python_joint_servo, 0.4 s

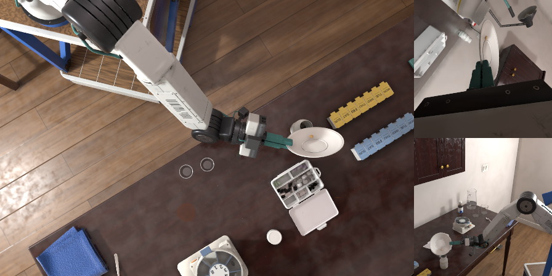R joints -63 51 99 149 63 -126, 504 737 145, -1 100 -1, -78 0 63, 1. Camera 637 552 1159, -9 -3 -100, -24 97 -1
arm.servo_j([-1.107, 0.886, 1.736, 2.600, 1.104, -2.201])
arm.gripper.move(0.001)

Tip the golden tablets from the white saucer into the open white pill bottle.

arm.servo_j([-1.110, 0.897, 1.742, 2.619, 1.165, -2.300])
arm.gripper.move(0.000)
